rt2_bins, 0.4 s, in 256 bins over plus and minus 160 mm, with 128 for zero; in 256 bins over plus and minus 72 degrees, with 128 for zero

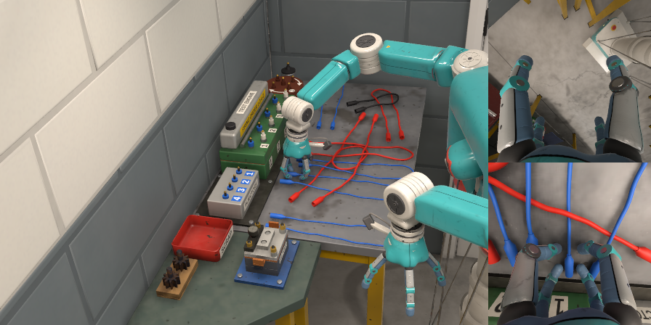R 525 -295 813, 6 -1 -100, 81 59 4, 36, tips 0 -25 123, 24 0 123, 0 24 123, -24 0 123. L 328 346 984, 0 -1 -100, -1 -100 1, 126, tips 0 73 123, 73 0 123, 0 -73 123, -73 0 123. Base. Camera 527 1244 1881, 8 -83 -55, -100 -4 -9

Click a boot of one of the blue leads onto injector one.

0 129 127 126 128 128 128 200 128 131 128 124 128 128 128 125 128 131 128 128 128 128 128 128 128 128 0 128 128 128 128 128 128 128 128 128 128 128 128 128 128 128
